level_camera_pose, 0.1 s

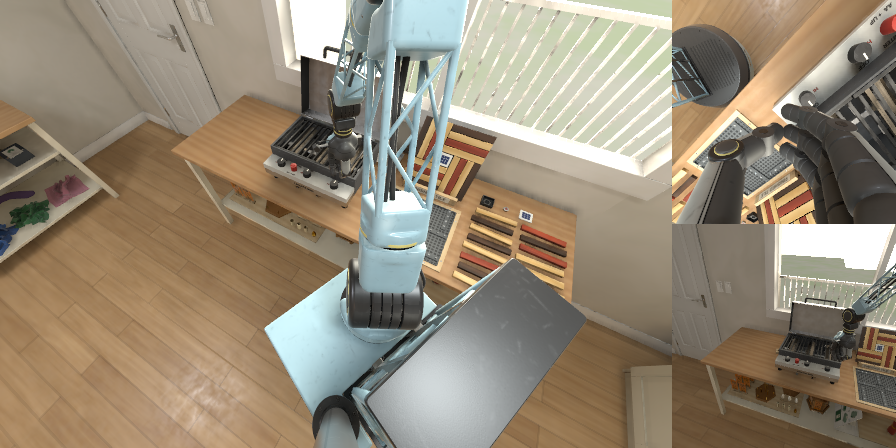R 22 700 675, 0 100 1, -25 -1 97, 0, tips 0 -12 176, 30 5 177, 0 8 179, -30 5 178. Base. Camera 955, 0 85 53, 100 0 0
R505675419500600501475499597000t500500500i500500500m500500500r500500500 B500500500

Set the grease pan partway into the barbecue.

Rt500502499m500497499 B500500435
